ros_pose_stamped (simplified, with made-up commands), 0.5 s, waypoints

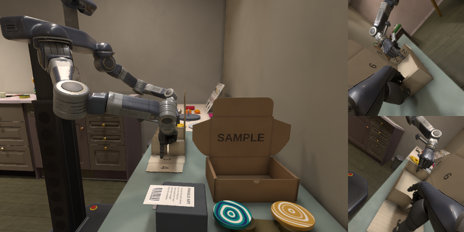R 481 -135 34, -9 11 -99, -1 99 11, 72, tips 15 -12 123, 16 106 124, 6 44 74, -10 40 67, -22 39 60. L 490 99 46, 17 -15 -97, -2 99 -16, 0, tips 15 -43 122, 16 -62 124, 7 -44 59, -11 -43 56, -22 -42 51. Base. Camera 614 -933 357, -11 97 -21, 99 11 -1
right_pose: {position: {x: 0.4805, y: -0.1352, z: 0.0344}, orientation: {x: 0.010, y: -0.997, z: -0.055, w: 0.046}}
right_gripper: {position: 0.0719}
right_thumb: {thumb_x: 0.0149, thumb_y: -0.0118, thumb_z: 0.1228}
right_index: {index_x: 0.0157, index_y: 0.1059, index_z: 0.1235}
right_middle: {middle_x: 0.0062, middle_y: 0.0443, middle_z: 0.0739}
right_ring: {ring_x: -0.0103, ring_y: 0.0404, ring_z: 0.0670}
right_little: {little_x: -0.0216, little_y: 0.0386, little_z: 0.0599}
left_pose: {position: {x: 0.4900, y: 0.0987, z: 0.0463}, orientation: {x: -0.017, y: 0.993, z: -0.078, w: 0.083}}
left_gripper: {position: 0.0000}
left_thumb: {thumb_x: 0.0147, thumb_y: -0.0429, thumb_z: 0.1222}
left_index: {index_x: 0.0161, index_y: -0.0623, index_z: 0.1242}
left_middle: {middle_x: 0.0066, middle_y: -0.0445, middle_z: 0.0592}
left_ring: {ring_x: -0.0106, ring_y: -0.0428, ring_z: 0.0556}
left_little: {little_x: -0.0222, little_y: -0.0416, little_z: 0.0508}
base: {forward: 0.0000, left: 0.0000, turn_left: 0.000}

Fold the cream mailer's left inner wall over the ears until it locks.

right_pose: {position: {x: 0.4807, y: -0.1367, z: 0.0275}, orientation: {x: 0.011, y: -0.997, z: -0.051, w: 0.053}}
right_gripper: {position: 0.0722}
right_thumb: {thumb_x: 0.0150, thumb_y: -0.0125, thumb_z: 0.1227}
right_index: {index_x: 0.0161, index_y: 0.1062, index_z: 0.1235}
right_middle: {middle_x: 0.0065, middle_y: 0.0434, middle_z: 0.0753}
right_ring: {ring_x: -0.0093, ring_y: 0.0405, ring_z: 0.0664}
right_little: {little_x: -0.0213, little_y: 0.0386, little_z: 0.0599}
left_pose: {position: {x: 0.4896, y: 0.0958, z: 0.0407}, orientation: {x: -0.016, y: 0.997, z: 0.001, w: 0.072}}
left_thumb: {thumb_x: 0.0151, thumb_y: -0.0416, thumb_z: 0.1221}
left_index: {index_x: 0.0165, index_y: -0.0628, index_z: 0.1243}
left_middle: {middle_x: 0.0066, middle_y: -0.0447, middle_z: 0.0596}
left_ring: {ring_x: -0.0099, ring_y: -0.0423, ring_z: 0.0561}
left_little: {little_x: -0.0217, little_y: -0.0416, little_z: 0.0509}
base: {forward: 0.0001, left: -0.0001, turn_left: 0.000}
